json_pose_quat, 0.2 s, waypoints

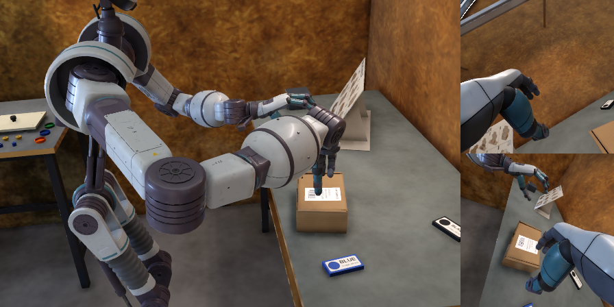R 626 -242 223, -1 0 -100, 41 91 -1, 80, tips 21 8 153, 30 108 154, 6 108 154. L 649 120 245, 81 -14 -57, -57 9 -82, 80, tips 21 -7 153, 34 -108 154, 9 -108 155. Base. Camera 344 -1396 946, 2 88 -47, 100 -6 -7
{"right": {"position": [0.626, -0.242, 0.223], "rotation": [0.003, -0.208, -0.978, 0.002], "gripper": 0.080, "thumb": [0.021, 0.008, 0.153], "index": [0.030, 0.108, 0.154], "middle": [0.006, 0.108, 0.154]}, "left": {"position": [0.649, 0.120, 0.245], "rotation": [0.295, -0.574, 0.675, -0.356], "gripper": 0.080, "thumb": [0.021, -0.007, 0.153], "index": [0.034, -0.108, 0.154], "middle": [0.009, -0.108, 0.155]}, "base": [0.000, 0.000, 0.000]}

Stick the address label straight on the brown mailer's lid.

{"done": true}
